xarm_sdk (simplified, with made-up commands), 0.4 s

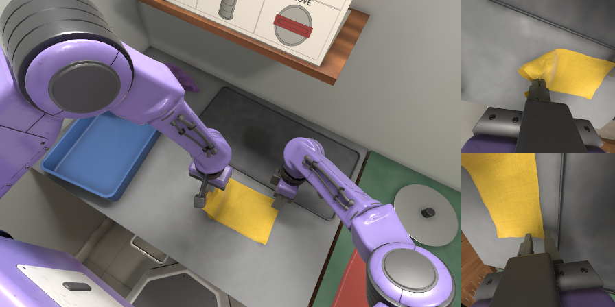R 506 -96 37, -27 -4 -96, 95 14 -27, 25. L 421 82 91, 0 0 -100, 16 -99 -1, 2. Base. Camera 219 -79 798, 40 22 -89, 55 -84 4
right.set_servo_cartesian([506.2, -95.5, 36.7, -164.1, -0.1, 98.3])
right.set_gripper_position(225)
left.set_servo_cartesian([421.0, 81.7, 90.6, -179.7, 0.2, 9.4])
left.set_gripper_position(18)
base.move(0.0, 0.0, 0.0)

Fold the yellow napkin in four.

right.set_servo_cartesian([505.3, -119.4, 64.8, -166.2, -3.5, 97.9])
right.set_gripper_position(451)
left.set_servo_cartesian([425.0, 53.9, 114.9, -180.2, 0.1, 9.5])
left.set_gripper_position(15)
